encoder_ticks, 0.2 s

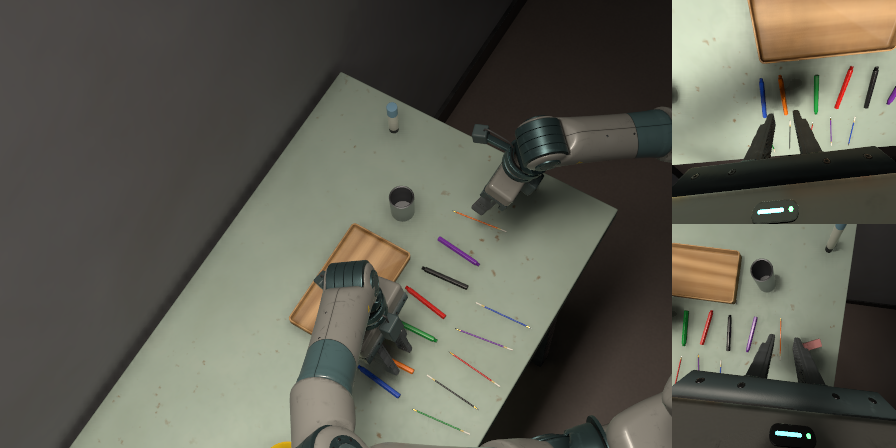R joints 94 0 -66 89 -97 98 -134, 577 170 83, 19 26 -95, 67 -74 -7, 34. L joints 0 134 -5 125 -39 70 63, 351 402 60, -18 -18 -97, 71 -71 0, 34. Torso joints 454. Camera -234 492 1871, 43 -3 -90, -26 -96 -9
3120,2044,1292,3056,942,3164,528,34,2051,3570,1995,3471,1608,2842,2769,34,454

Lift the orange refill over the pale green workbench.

3121,2017,1257,3033,946,3171,448,34,2045,3553,2003,3478,1590,2842,2787,34,454
